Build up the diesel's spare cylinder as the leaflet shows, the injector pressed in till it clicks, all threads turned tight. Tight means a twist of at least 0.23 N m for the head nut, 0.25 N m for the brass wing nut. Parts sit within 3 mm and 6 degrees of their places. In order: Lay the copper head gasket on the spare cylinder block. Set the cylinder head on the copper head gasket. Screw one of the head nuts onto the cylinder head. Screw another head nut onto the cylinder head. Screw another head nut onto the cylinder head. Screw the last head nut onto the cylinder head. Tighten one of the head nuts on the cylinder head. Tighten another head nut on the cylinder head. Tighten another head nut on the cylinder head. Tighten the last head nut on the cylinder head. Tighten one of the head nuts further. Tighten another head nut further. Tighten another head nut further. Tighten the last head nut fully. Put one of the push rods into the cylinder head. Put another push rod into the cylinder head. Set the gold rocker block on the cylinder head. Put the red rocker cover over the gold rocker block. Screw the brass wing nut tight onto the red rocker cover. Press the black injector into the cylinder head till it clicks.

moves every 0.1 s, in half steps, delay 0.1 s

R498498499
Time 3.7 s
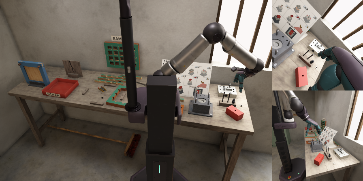C535 R657688524500600500512500599096t515488623i521606624m504606625r487607622l472604602e588584485

R498498499 B500503500
B500512500
B500525500
B500539500
B500549499
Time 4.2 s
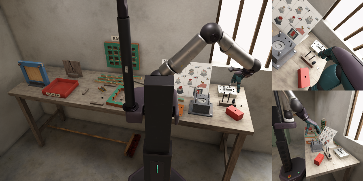C535 R651689525500600500512500599096t515488623i521606624m504606625r487607622l472604602e583584486

B500557499
B500563499
B500566500
B500566500
B500564500
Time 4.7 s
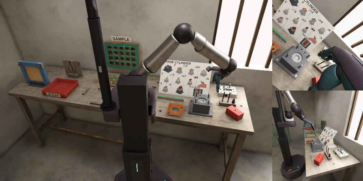C535 R619688529500600500512500599096t515488623i521606624m504606625r487607622l472604602e553584489

B500559499
B499552499
B499542499
B500531500
B500518500
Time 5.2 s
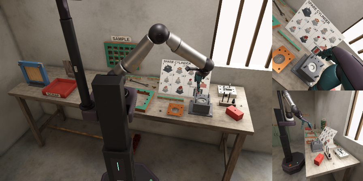C535 R591688531500600500512500599096t515488623i521606624m504606625r487607622l472604602e524584492

hold
hold
hold
hold
hold
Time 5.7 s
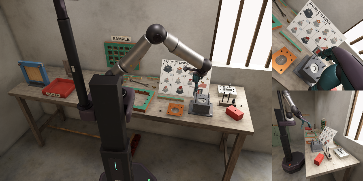C535 R590689532500600500512500599096t515488623i521606624m504606625r487607622l472604602e520584493

B500500500
hold
hold
R498498499e495506501
Re492510502
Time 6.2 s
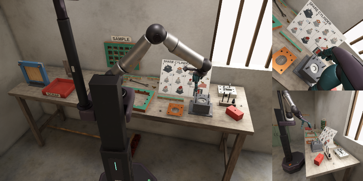C535 R589688532500600500512500599096t515488623i521606624m504606625r487607622l472604602e520584493

Re487516502
Re487518502
Re485522502
Re482524503
R497496501e482528503
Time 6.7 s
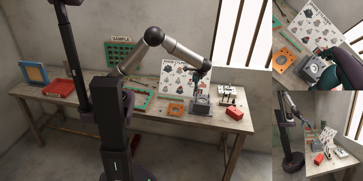C535 R589688532500600500512500599096t515488623i521606624m504606625r487607622l472604602e517587493

Re480530502
Re479532504
Re479534504
Re479536504
Re480538502
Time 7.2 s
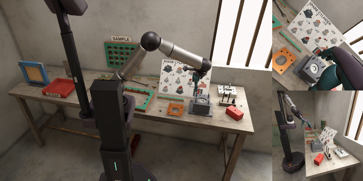C535 R589688532500600500512500599096t515488623i521606624m504606625r487607622l472604602e513594494

Re480540502
Re482540503
Re482540503
Re485540502
Re485540502
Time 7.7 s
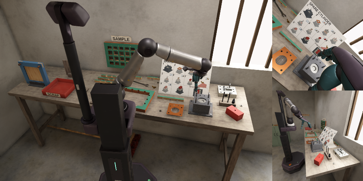C535 R589688532500600500512500599096t515488623i521606624m504606625r487607622l472604602e509602495

Re486542501
Re486544501
R498500499e487544502
Re489538503
Re492530502
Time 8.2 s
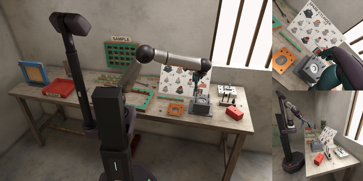C535 R589688532500600500512500599096t515488623i521606624m504606625r487607622l472604602e506611495

R497500501e495524501
Re496518500
hold
hold
hold
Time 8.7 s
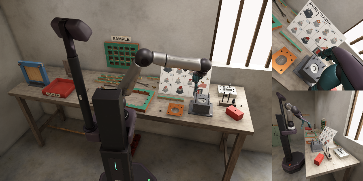C535 R589688532500600500512500599096t515488623i521606624m504606625r487607622l472604602e504616495

hold
Rm500499500
Ri498500500m500485500r500492501l500499501
Ri496500500m500453485r500462496l502480507
Ri495500500m501446465r502438471l505448498
Rm502461454r502449450l507439471
Ri498500500m502484466r503476452l505461452
